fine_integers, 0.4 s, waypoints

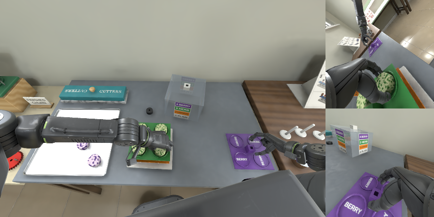R 260 -467 57, 12 46 -88, 97 -26 -1, 53, tips 13 6 105, 20 72 105, 5 72 106, -8 33 56, -18 33 50. L 332 -63 103, 14 -3 -99, 17 98 0, 46, tips 12 -7 104, 20 -65 106, 6 -65 105, -8 -34 51, -18 -34 46. Base. Camera 124 -20 655, 58 -14 -80, -24 -97 0
25967,-46714,5732,-22143,-16913,-5518,5319,1283,608,10474,1962,7222,10501,549,7151,10570,-803,3328,5551,-1787,3255,4984,33156,-6273,10335,2604,29874,-239,4591,1182,-654,10390,2028,-6514,10575,583,-6496,10505,-820,-3442,5118,-1813,-3394,4620,0,0,0

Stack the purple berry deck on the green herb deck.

25959,-46725,5727,-22151,-16920,-5516,5307,1290,617,10476,1958,7226,10498,503,7118,10572,-809,3373,5486,-1758,3265,4964,33129,-5686,14018,2736,29871,-228,7079,1275,684,10391,2029,-8203,10475,585,-8190,10467,-820,-3442,5318,-1783,-3392,4640,-1,-3,-2
